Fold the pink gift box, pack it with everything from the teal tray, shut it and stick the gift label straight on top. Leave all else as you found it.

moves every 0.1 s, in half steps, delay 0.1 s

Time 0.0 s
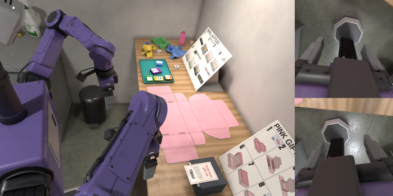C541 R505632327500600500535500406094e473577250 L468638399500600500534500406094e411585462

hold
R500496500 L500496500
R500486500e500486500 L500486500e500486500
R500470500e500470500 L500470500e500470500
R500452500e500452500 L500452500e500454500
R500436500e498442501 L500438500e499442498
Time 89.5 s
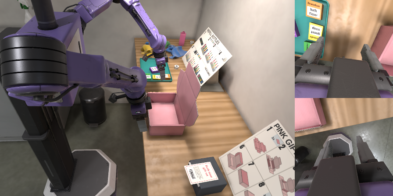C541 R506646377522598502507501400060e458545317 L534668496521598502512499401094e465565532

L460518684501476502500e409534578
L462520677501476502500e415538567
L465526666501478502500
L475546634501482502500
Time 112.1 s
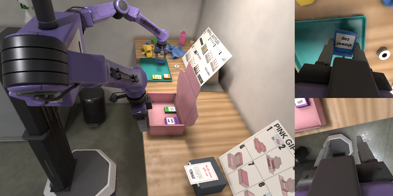C541 R507646377522598502507500400060e458545317 L538685569506598518598498479048e465588539

L498434454476542478500
hold
L501482486
hold
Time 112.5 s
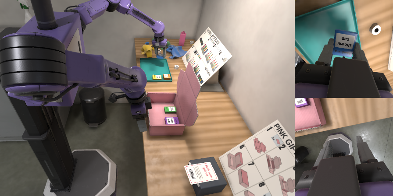C541 R506646377522598502507500400060e458545317 L537674562520598503590483459048e453582547

hold
hold
hold
hold
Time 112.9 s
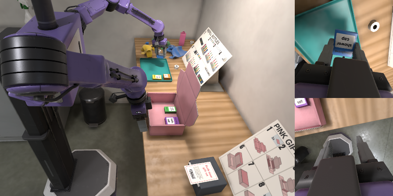C541 R506646377522598502507500400060e458545317 L538673561521598502589482458048e452582547

hold
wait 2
L497494444504522502500e494492502
L496490390508544501500e494478500
L496484341513562502500e496470495
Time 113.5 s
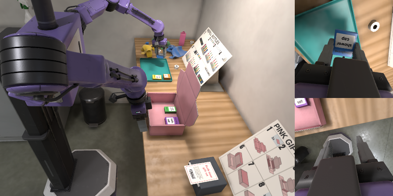C541 R506646377522598502507500400060e458545317 L537673561520598502588482457048e452582547

L494482321514572501500
L494482311515574503500
L493482309515576503500e537466469
L493484309514576501500e546468461
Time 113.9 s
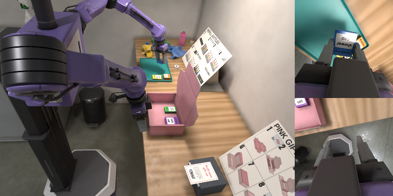C541 R506646377522598502507500400060e458545317 L537671536520598502569487429048e453577546

L492484312514576501500e552468453
L494482311514576501500e560466441
L491484311514574501500e568468429
L490486309511562501500e570472422
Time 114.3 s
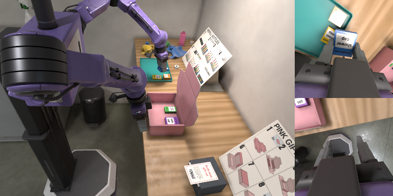C541 R506646377522598502507500400060e458545317 L536668509520598502537494407048e460572539

L485490310508548501500e571474411
L483494310e570478401
L478496311e568480389
L475498311500506500500e565484379
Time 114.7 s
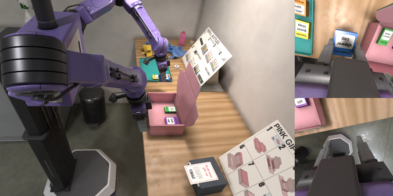C541 R506646377522598502507500400060e458545317 L535667481520598502510500400048e471568527

L474498309e560488373
L474500309e553496365
L473502311e545502362
L475504316e537512361
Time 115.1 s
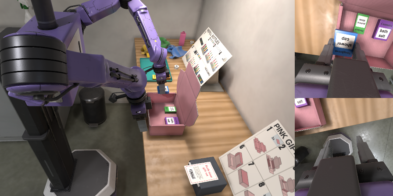C541 R506646377522598502507500400060e458545317 L531666453520598502507500400048e480565508

L477514328e529522365
L481552367e526544386
L486592407e524566408
L493626451e522584434
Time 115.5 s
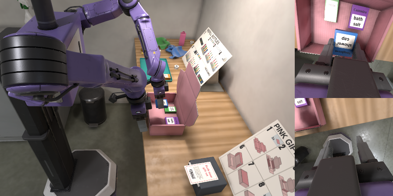C541 R506646377522598502507500400060e458545317 L528668427520598502507500400048e485568488

L497634479e518586450
L499614496e512574468
L498582501
L500550503
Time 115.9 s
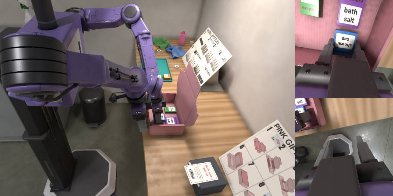C541 R506646377522598502507500400060e458545317 L527686420520598501507500400048e488580479

L501528502
hold
hold
hold
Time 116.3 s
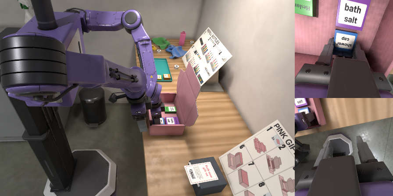C541 R506646377522598502507500400060e458545317 L527693420520598501507500400048e489584477

hold
L500500500
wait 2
L500500500500500500500
hold
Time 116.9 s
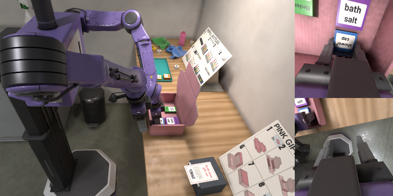C541 R506646377522598502507500400060e458545317 L527693420521598501507500400048e489584477

hold
hold
hold
L500500500500500500514
L500500500500500500512
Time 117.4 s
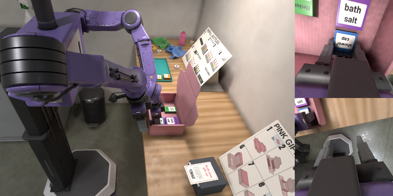C541 R506646377522598502507500400060e458545317 L527693420521598502507500400048e489584477

hold
hold
L498492501
L493462501
L487424503
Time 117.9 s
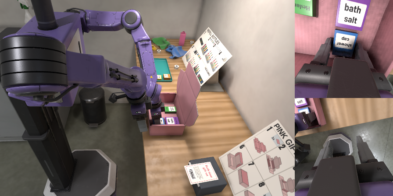C541 R506646377522598502507500400060e458545317 L527693420521598502507500400060e489584477

L481384506e486418536
L482366518500500500534
L492382552
L505412593
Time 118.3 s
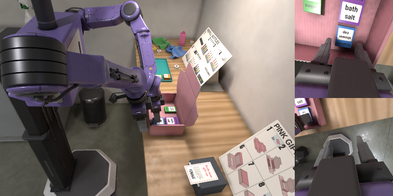C541 R506646377522598502507500400060e458545317 L525679421521598501507500400068e487574481

L519450633e475460616
L528474663e471480632
L533488677e466496642
L533494684e458504638
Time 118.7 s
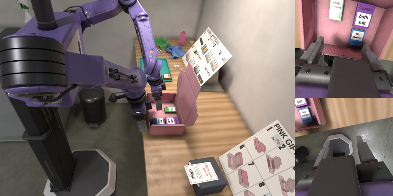C541 R506646376522598502507501400060e458545317 L527669436521598501507500400094e483565496

L532496686501500502500e451510634
L532500686e445516626
L529500685e440520617
L525504678501506502500e436528610
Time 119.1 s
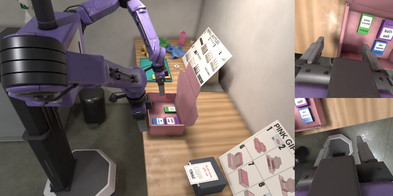C541 R506646377522598502507501400060e458545317 L532668463521598501507500400094e477566516

L518504650500528500500
L508506617500552500500
L498506591500574500500
L494508576502584499500
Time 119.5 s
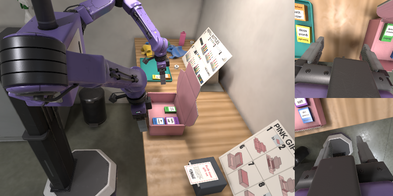C541 R506646377522598502507501400060e458545317 L535668487520598499497499400094e467570532

L493508572502588499500
L492510570502590499500e453548550
L490510572500590500500
L487510571500590500500
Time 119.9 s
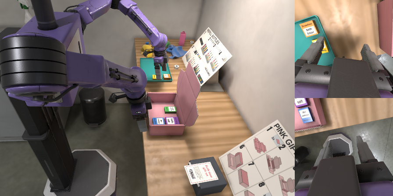C541 R506646377522598502507501400060e458545317 L534669498518598491455500411094e460577541

L487508571500590500500
L487508571500590500500
L487510569500590500500
L488512566499590498500
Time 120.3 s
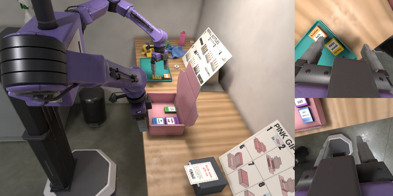C541 R506646377522598502507500400060e458545317 L532671509512598483420499440094e454582546

L488514560499590498500e497528505
L487520553499584498500e500528503
L489544543500564500500e509534498
L492562533500542500500
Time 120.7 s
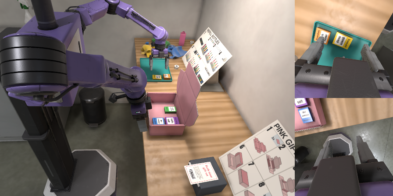C541 R506646377522598502507500400060e458545317 L531673518503598479402499481094e453586547

L494558521
hold
hold
hold
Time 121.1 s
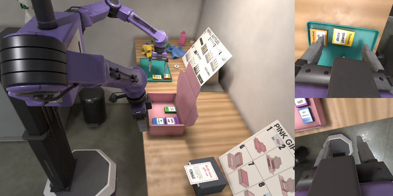C541 R506646377522598502507500400060e458545317 L530680522499598479400499499094e455590546

hold
hold
L500518494502500499478
L501536489
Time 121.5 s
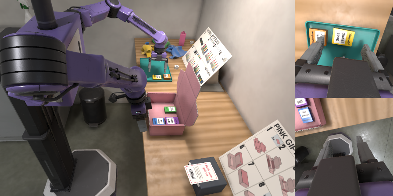C541 R506646377522598502507500400060e458545317 L529681522500598479400499500094e455591546

L500544487
L501540489
L501536492
L499536493
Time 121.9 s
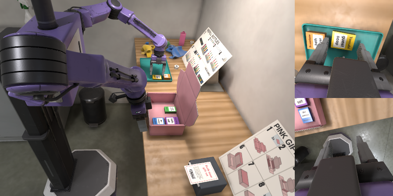C541 R506646377522598502507500400060e458545317 L529686521500598479400500500072e457592545

L500530494
L499524496500500500460
L500514497500500500460
L500506497500500500460
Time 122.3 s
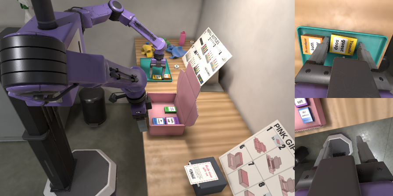C541 R506646377522598502507500400060e458545317 L529691520500598479400500500064e459594544

L499506498500500500490
L499502498500500500490
L500478497500500500490
L501450492502498499500
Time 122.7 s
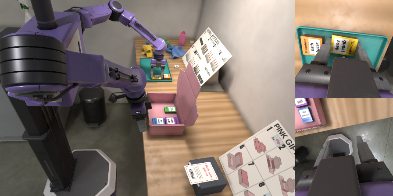C541 R506646377522598502507500400060e458545317 L529691520500598479400500500059e459594544

L504424480511482491500
L504414468521464482500e463448521
L506412455529446473500e469446516
L508416448531440468500
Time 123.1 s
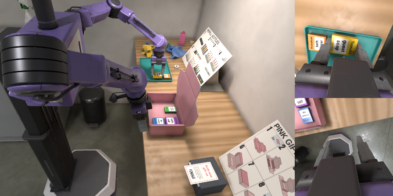C541 R506646377522598502507500400060e458545317 L530683518504599484400503494059e456589546

L508436457523452475500
hold
L502484487
hold
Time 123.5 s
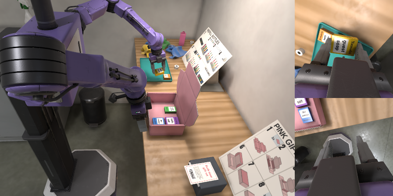C541 R506646377522598502507500400060e458545317 L531673511520598500407519470059e453582547

hold
hold
L503494482496476498500
L506490466492450499500
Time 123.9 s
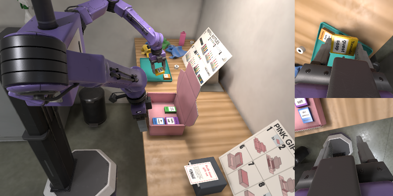C541 R506646377522598502507500400060e458545317 L531672511521598501407520468059e453582546

L508488451486428499500
L510486444483420499500
L510486441480416498500e532480473
L510484441480416498500e532484473
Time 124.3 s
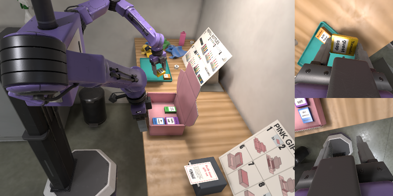C541 R506646377522598502507500400060e458545317 L532671506521598502421518442059e457579544

L512484443480414498500
L512484443482414500500
L510486441482414500500
L509486440482416500500e534474460
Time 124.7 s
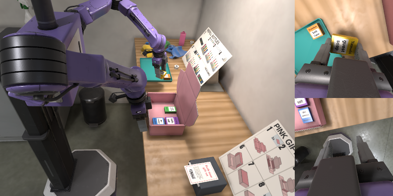C541 R506646377522598502507500400060e458545317 L534668497521598502453512413059e462576539

L508486435483418499500e531478463
L505488425485426497500
L497490395487446498500
L490494364e558474417
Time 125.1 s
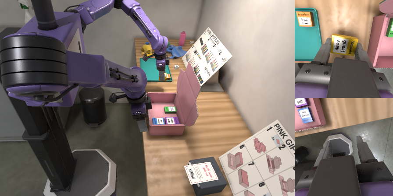C541 R506646377522598502507500400060e458545317 L535666488520598502493503400059e467573533

L482496337e563476401
L479498324e564482387
L476504324500498500500e562492382
L476518336e556504381
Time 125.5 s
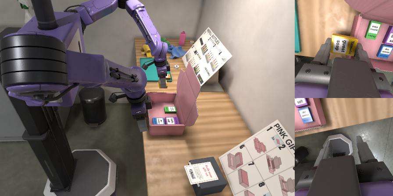C541 R506646377522598502507500400060e458545317 L534666467521598502507500400059e475569520

L480554375e551528396
L487594417e543552418
L492624454e537574442
L497634481
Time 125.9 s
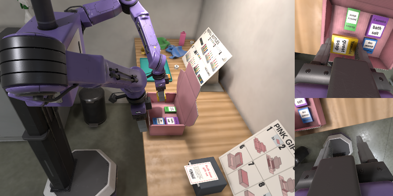C541 R506646376522598502507500400060e458545317 L531671445521598503508501400059e484571504

L499612496
L498582501
L498550501
L500528503
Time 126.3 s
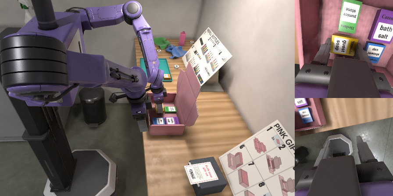C541 R506646377522598502507500400060e458545317 L530689443521598502508500400059e487581498

hold
hold
hold
hold
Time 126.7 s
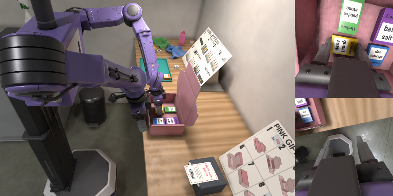C541 R506646377522598502507500400060e458545317 L530691443521598502507500400059e488583497

L503500500
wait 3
L500500500
hold
hold
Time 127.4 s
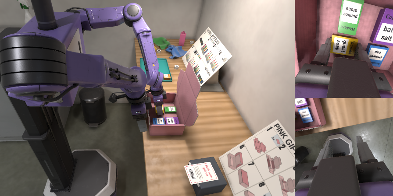C541 R506646377522598502507500400060e458545317 L531691443521598502507500400059e488583497

hold
L498500501500500500515
L500500500500500500512
L500500500
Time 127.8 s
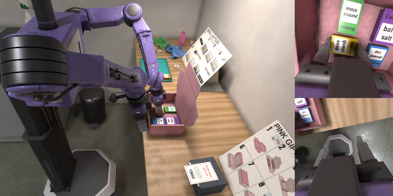C541 R506646377522598502507500400060e458545317 L530691443521598502507500400073e488583497

hold
L497492500
L490464501
L484426503e485448523
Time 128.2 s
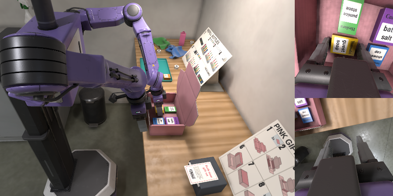C541 R506646377522598502507500400060e458545317 L530691443521598502508500400071e488583497

L481388508e476424536
L481370521500500500509e466416550
L493384553e459430569
L508416593e453452587
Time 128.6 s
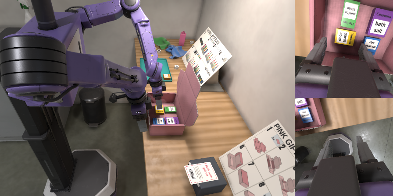C541 R506646377522598502507501400060e458545317 L528679443522598502507500400080e485574501

L523450632e449480607
L531474660e444500613
L537488676e440514614
L538496680500500503500e439526607
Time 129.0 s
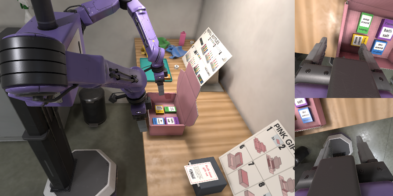C541 R506646377522598502507501400060e458545317 L531668462521598501507500400080e478568516

L541502681501500507500e444532592
L545508680500500513500e454540573
L548516680500502518500e470546552
L551520677499502524500e489552530
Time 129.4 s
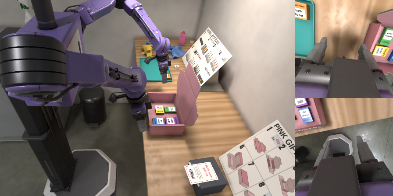C541 R506646377522598502507501400060e458545317 L537668489518598501507500400080e469572531

L550524670499502527500e506554510
L546530655499502527500e519558494
L535552625498502520500
L526566589500502513500
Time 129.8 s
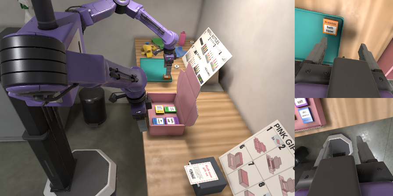C541 R506646377522598502507500400060e458545317 L545671514504600500506500400080e468580534

L516560552
hold
hold
hold
